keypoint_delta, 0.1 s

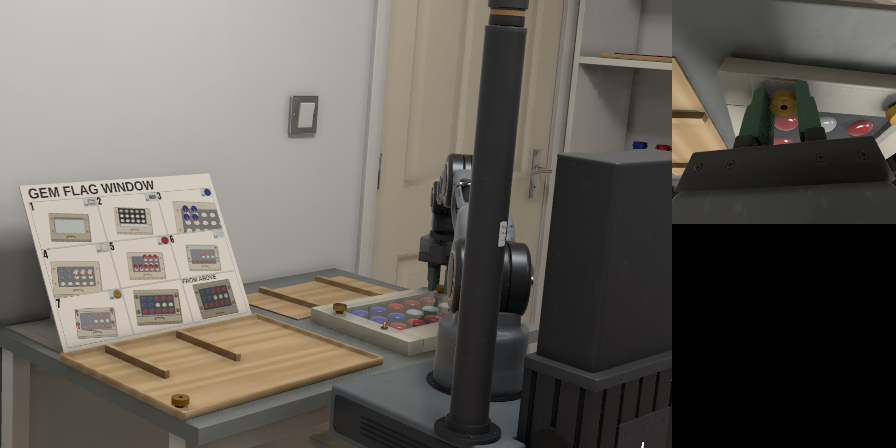R 259 513 2125, 0 100 0, 87 0 -49, 25. Base. Camera 561, 1 18 98, 100 -7 0

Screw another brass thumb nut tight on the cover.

R500499500524500491477500509 B500500500
